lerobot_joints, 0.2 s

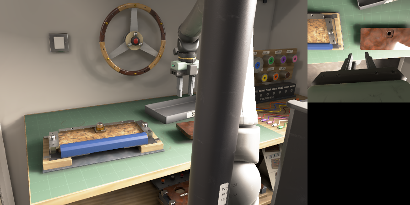R joints 28 17 7 95 -2 69 -20, 496 -188 1054, 0 0 -100, 0 -100 0, 38. Torso joints 467. Base. Camera -284 346 1333, 84 -43 -32, -45 -89 2
{"j1.pos": 28.4, "j2.pos": 16.6, "j3.pos": 7.5, "j4.pos": 94.6, "j5.pos": -2.4, "j6.pos": 69.0, "j7.pos": -20.3, "grip.pos": 35, "t1.pos": 467.3, "forward.pos": 0.0, "left.pos": 0.0, "turn_left.pos": 0.0}

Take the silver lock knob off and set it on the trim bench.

{"j1.pos": 23.5, "j2.pos": 17.4, "j3.pos": 9.1, "j4.pos": 94.9, "j5.pos": -2.9, "j6.pos": 68.0, "j7.pos": -13.8, "grip.pos": 35, "t1.pos": 467.3, "forward.pos": 0.0, "left.pos": 0.1, "turn_left.pos": 0.0}
